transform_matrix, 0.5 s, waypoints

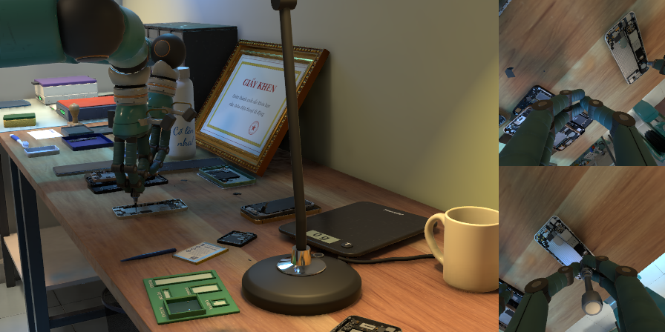R 516 -88 59, 0 0 -100, -70 -71 0, 3, tips 0 -9 145, 12 9 146, -12 13 145. L 580 46 54, -29 -12 -95, -70 -65 29, 0, tips 0 6 145, 12 -4 146, -12 -3 146. Base. Camera 172 -1256 391, 43 87 -25, 90 -45 -2
right matrix: 0.711 -0.703 -0.002 0.516 -0.703 -0.711 -0.001 -0.088 -0.001 0.002 -1.000 0.059; gripper: 0.003; thumb: 0.000 -0.009 0.145; index: 0.012 0.009 0.146; middle: -0.012 0.013 0.145
left matrix: 0.656 -0.699 -0.286 0.580 -0.747 -0.654 -0.116 0.046 -0.106 0.290 -0.951 0.054; gripper: 0.000; thumb: 0.000 0.006 0.145; index: 0.012 -0.004 0.146; middle: -0.012 -0.003 0.146
base: 0.000 0.000 0.000

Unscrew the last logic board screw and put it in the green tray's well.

right matrix: 0.571 -0.821 0.000 0.516 -0.821 -0.571 0.000 -0.089 0.000 0.000 -1.000 0.070; gripper: 0.000; thumb: 0.000 0.005 0.138; index: 0.012 0.004 0.144; middle: -0.012 -0.005 0.137
left matrix: 0.656 -0.699 -0.286 0.580 -0.747 -0.654 -0.116 0.046 -0.106 0.290 -0.951 0.055; thumb: 0.000 0.004 0.144; index: 0.012 -0.002 0.145; middle: -0.012 -0.002 0.146
